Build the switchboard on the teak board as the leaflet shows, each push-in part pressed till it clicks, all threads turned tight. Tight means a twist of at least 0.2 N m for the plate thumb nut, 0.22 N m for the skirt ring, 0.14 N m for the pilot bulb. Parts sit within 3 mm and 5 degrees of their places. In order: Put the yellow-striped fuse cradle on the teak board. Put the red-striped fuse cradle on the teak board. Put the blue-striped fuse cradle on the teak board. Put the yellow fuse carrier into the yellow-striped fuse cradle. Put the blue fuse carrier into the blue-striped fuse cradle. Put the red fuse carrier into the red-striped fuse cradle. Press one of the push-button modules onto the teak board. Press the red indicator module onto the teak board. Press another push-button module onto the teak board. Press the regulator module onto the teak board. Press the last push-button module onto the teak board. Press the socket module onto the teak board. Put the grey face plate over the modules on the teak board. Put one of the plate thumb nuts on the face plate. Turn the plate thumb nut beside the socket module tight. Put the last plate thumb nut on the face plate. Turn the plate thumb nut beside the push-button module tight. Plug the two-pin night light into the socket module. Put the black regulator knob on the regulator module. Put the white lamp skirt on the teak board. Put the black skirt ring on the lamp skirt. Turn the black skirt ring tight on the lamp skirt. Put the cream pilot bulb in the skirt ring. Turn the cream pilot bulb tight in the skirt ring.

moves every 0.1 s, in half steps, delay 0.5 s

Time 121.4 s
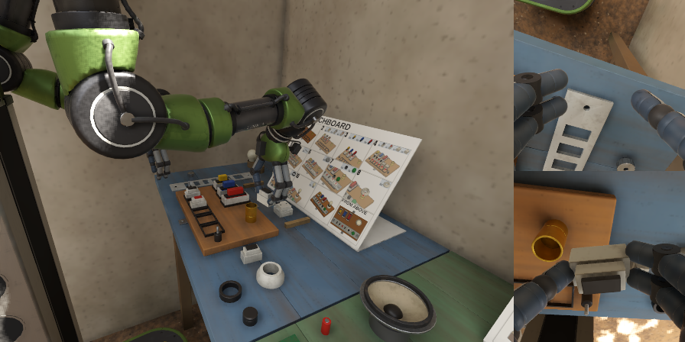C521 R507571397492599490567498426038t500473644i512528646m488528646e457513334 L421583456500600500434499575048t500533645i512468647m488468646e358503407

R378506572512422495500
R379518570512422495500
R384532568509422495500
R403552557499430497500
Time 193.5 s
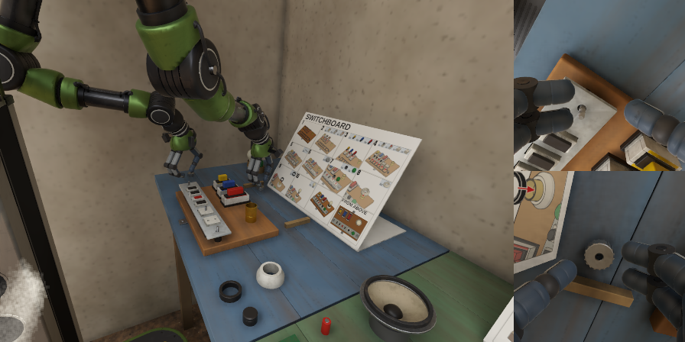C521 R508591463500600499438499421034t500474646i512525647m488525646e470500375 L445583452500600500553500585034t500526630i512475630m488475631e356503414

hold
hold
R500500496
hold
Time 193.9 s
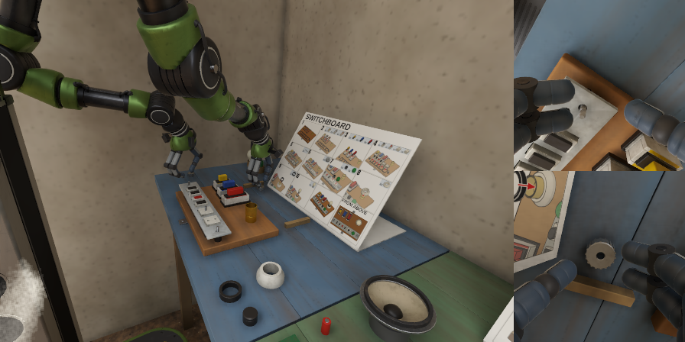C521 R508591464500600500438500421034t500474646i512525647m488525646e470500376 L445583451500600500553500585034t500526630i512475630m488475631e356503414

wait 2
R502510496
R502520496
R502528496
R502526496
R499518497
hold
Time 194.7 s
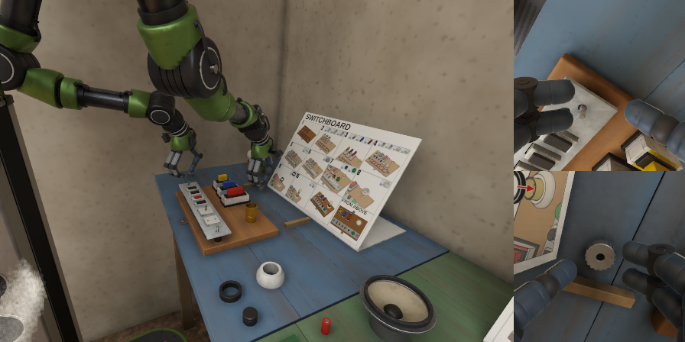C521 R508591464500600500438500421034t500474646i512525647m488525646e470500375 L445583451500600500553500585034t500526630i512475630m488475631e356503414

R499502497
Rt500504500i500496500m500496500
Rt500512500i500488500m500489500
Rt500512500i500488500m500489500
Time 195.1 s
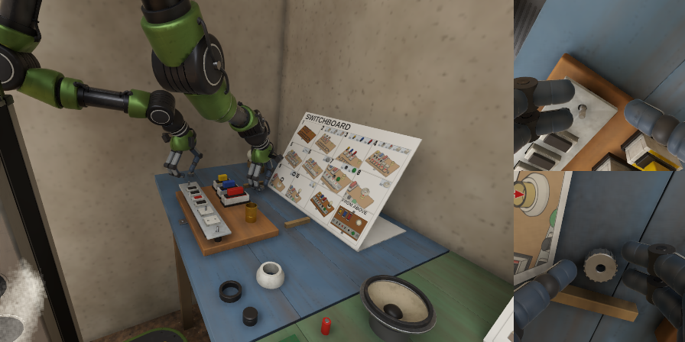C521 R508595463500600499438499421034t500474646i512525647m488525646e471498378 L445583451500600500553500585034t500526630i512475630m488475631e356503414

Rt500506500i500495500m500496500
Rt500507497i500496498m500495498
Rt500516492i500489495m500487495
Rt500524486i500482491m500480491
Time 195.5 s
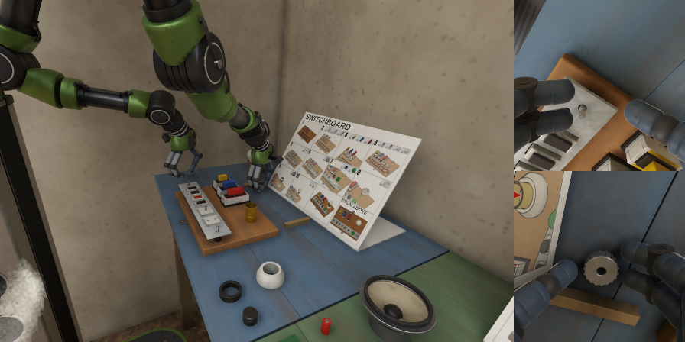C521 R508596463500600500438500421031t500476646i512523647m488523646e471498379 L445583451500600500553500585034t500526630i512475630m488475631e356503414

Rt500524487i500481491m500479490
Rt500524488i500478491m500476490
Ri500477490m500476489
hold
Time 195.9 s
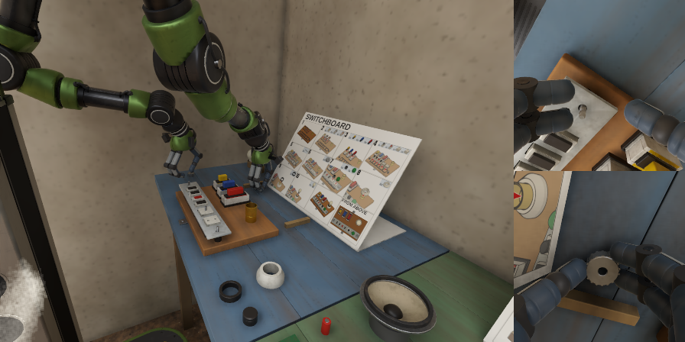C521 R508596463500600500438500421017t500483645i512516647m488518647e471498379 L445583451500600500553500585034t500526630i512475630m488475631e356503414

Rt500524488m500475489
Rt500525487
hold
hold
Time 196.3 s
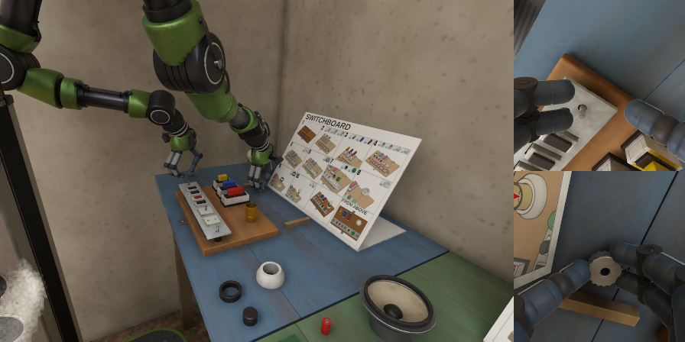C521 R508596463500600500438500421014t500486643i512516646m488517646e471498379 L445583451500600500553500585034t500526630i512475630m488475631e356503414

R499482497
R498466495
R494446484
R490432466
R481428438
R472430411
R465440389497500501500
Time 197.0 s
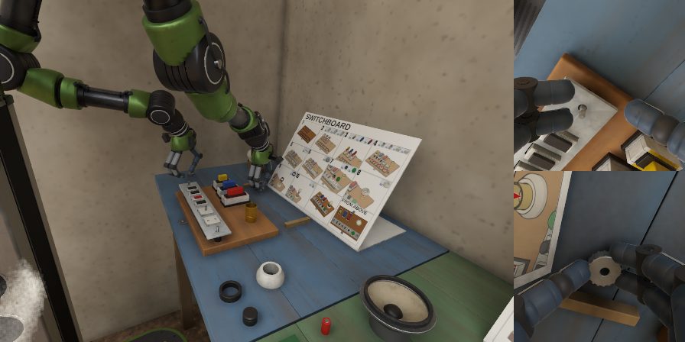C521 R508596463500600500438500421014t500486643i512516646m488517646e471498378 L445583451500600500553500585034t500526630i512475630m488475631e356503414

R461450379496500503500
R460462372t500524488i500476489
R459470369496500503500
R457476368496500503500
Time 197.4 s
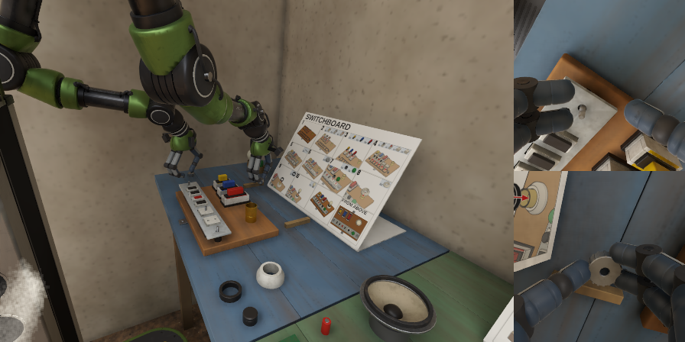C521 R507586459500600500438500421014t500486643i512516646m488517646e468504368 L445583451500600500553500585034t500526630i512475630m488475631e356503414

R457478368
R457480368496500503500
R458484366
R460486367495500502500
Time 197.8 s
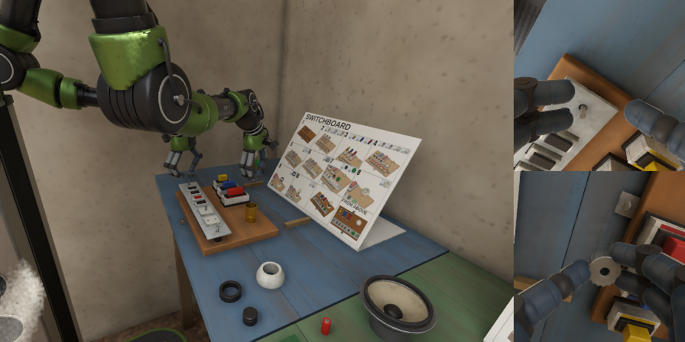C521 R501578442499600499438499421014t500486644i512516646m488517646e460511348 L445583451500600500553500585034t500526630i512475630m488475631e356503414

R460490367
R459496369495500502500
R459504373496500503500
R465518389
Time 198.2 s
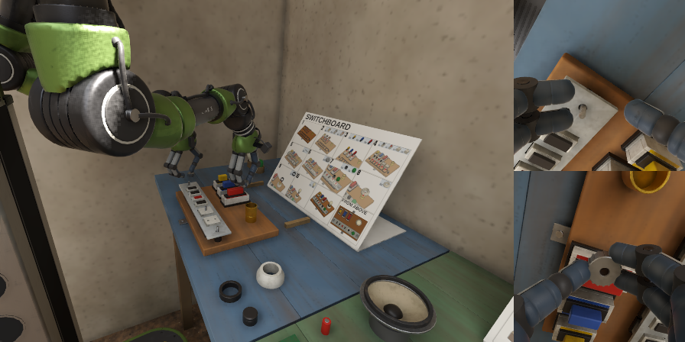C521 R494574421498600498438497421014t500485644i512516646m488517646e453513328 L445583451500600500553500585034t500526630i512475630m488475631e356503414

R471532408m500475488
R481540439497500501500
R490542466
R495530487
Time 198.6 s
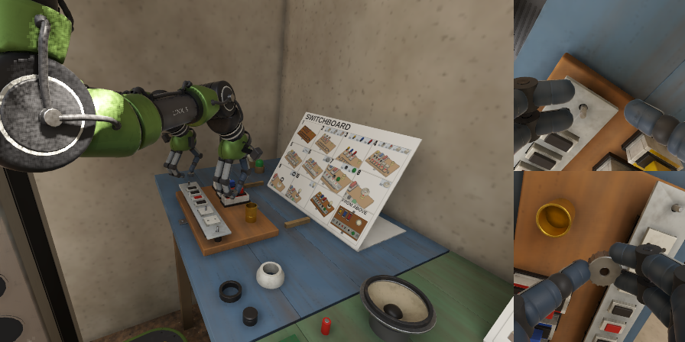C521 R488572399498600496438495422014t500485644i512516646m488517646e444510309 L445583451500600500553500585034t500526630i512475630m488475631e356503414

hold
hold
hold
R500500500
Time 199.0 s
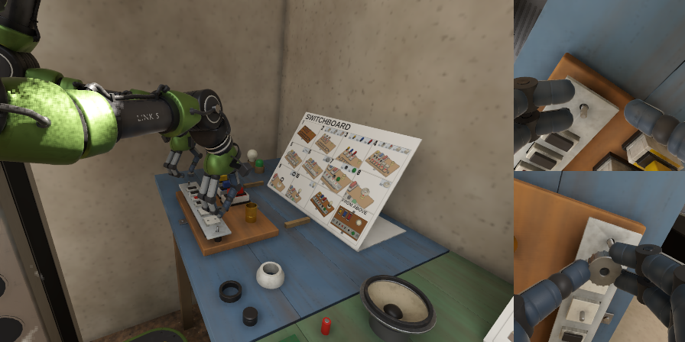C521 R483576383496600495438494422014t500485644i512516646m488517646e437504296 L445583451500600500553500585034t500526630i512475630m488475631e356503414

hold
hold
Rt500523489
R501500503
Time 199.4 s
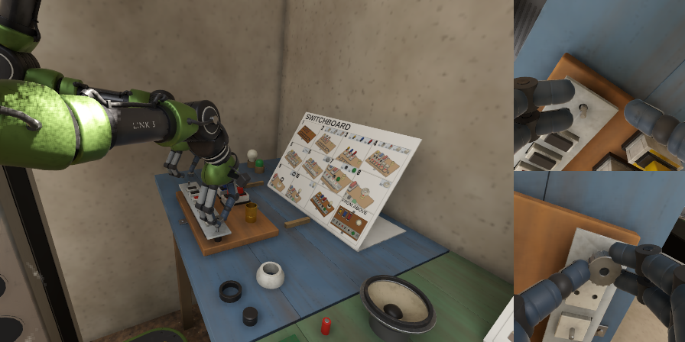C521 R482580382496600494438493422014t500485644i512516646m488517646e437504295 L445583451500600500553500585034t500526630i512475630m488475631e356503414

hold
hold
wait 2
R497500501
R496502503502500501500
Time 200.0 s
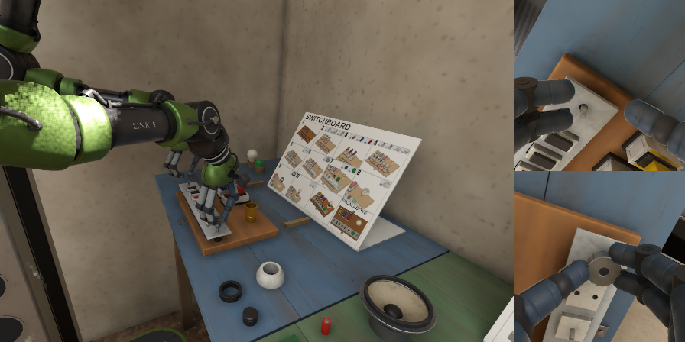C521 R482580382496600494438493422014t500485644i512515646m488517646e437504296 L445583451500600500553500585034t500526630i512475630m488475631e356503414

R495504502
R497506501
R498510499
R500512500
R500514500
R500514500
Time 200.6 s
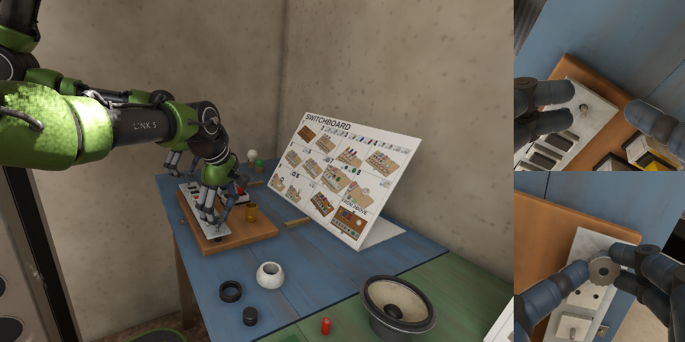C521 R482580382496600495438493422014t500485644i512515646m488517646e437504296 L445583451500600500553500585034t500526630i512475630m488475631e356503414

R500500500
hold
hold
hold
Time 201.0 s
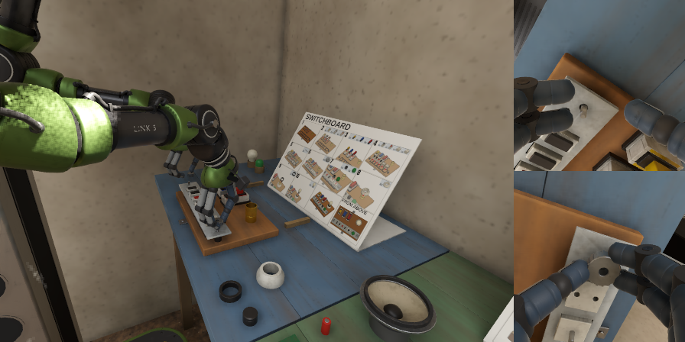C521 R482582382496600495438493422014t500485644i512515646m488517646e437504296 L445583451500600500553500585034t500526630i512475630m488475631e356503414

hold
hold
R500496500
R500488500
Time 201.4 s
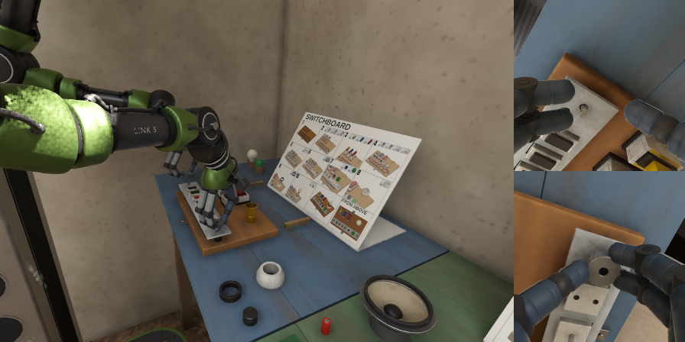C521 R482583382496600495438493422014t500485644i512515646m488516646e437504296 L445583451500600500553500585034t500526630i512475630m488475631e356503414

R502478501
hold
R501488498
hold
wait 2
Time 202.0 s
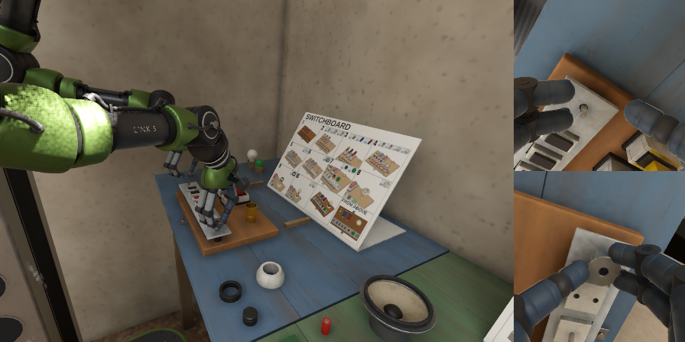C521 R482582382496600495438494422014t500485644i512515646m488516646e437504296 L445583451500600500553500585034t500526630i512475630m488475631e356503414

hold
hold
hold
R497500501498500504500
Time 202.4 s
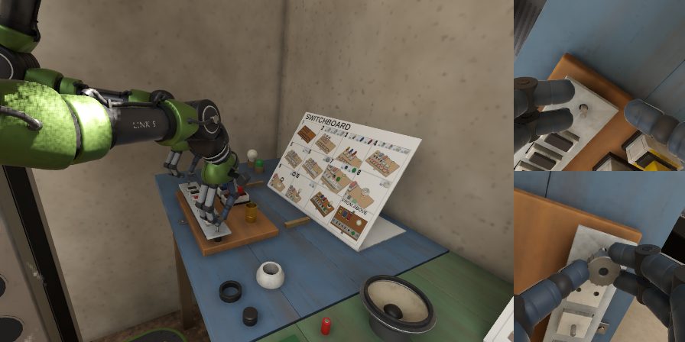C521 R482579382496600495438494422014t500485644i512515646m488516646e437504295 L445583451500600500553500585034t500526630i512475630m488475631e356503414

R497502501
R497506501500500504500
R498508499
R500510500
R500510500
R500512500
R500512500t500523489m500475487
R500512500
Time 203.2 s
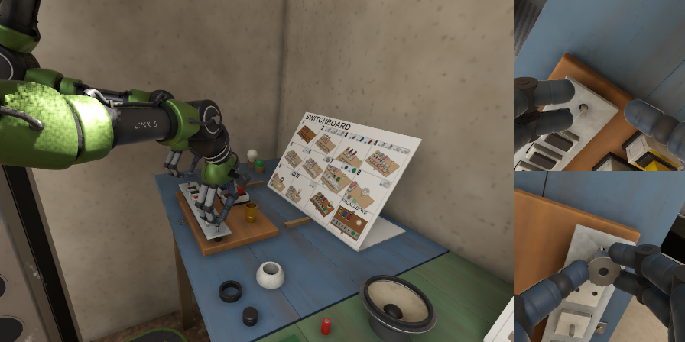C521 R482580382494600494438492422014t500485644i512515646m488516646e437504296 L445583451500600500553500585034t500526630i512475630m488475631e356503414

R500512500
R500512500
R500510500
hold
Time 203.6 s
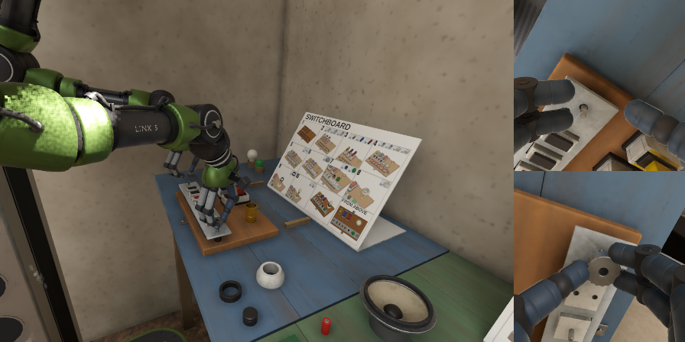C521 R482582382494600495438492422014t500485644i512515646m488516646e437504297 L445583451500600500553500585034t500526630i512475630m488475631e356503414

hold
R500500500
hold
hold
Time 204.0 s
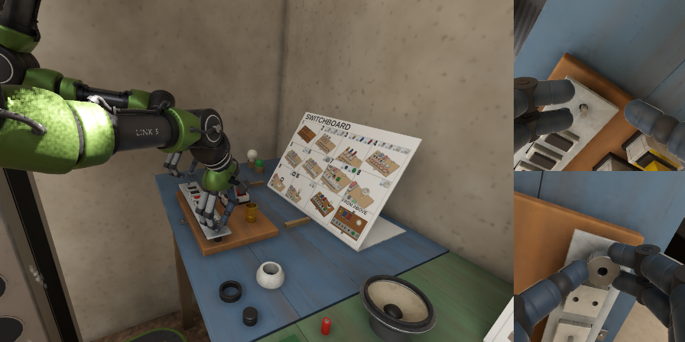C521 R482584382494600495438492422014t500484644i512515646m488516645e437505297 L445583451500600500553500585034t500526630i512475630m488475631e356503414

hold
hold
hold
R502500501499530502500
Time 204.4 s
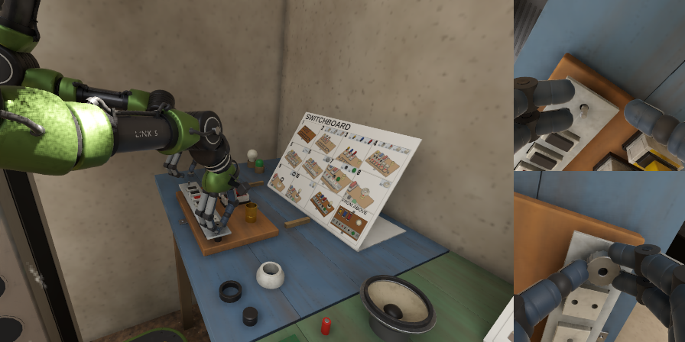C521 R482584382494600495438492422014t500484644i512515646m488516645e437505297 L445583451500600500553500585034t500526630i512475630m488475631e356503414

R502500501499562502500
R503500499499588502500
R503500499500600500500
R503500499501602498500t500524489i500477488m500476489
R503500499499604497500
R503500499500604500500
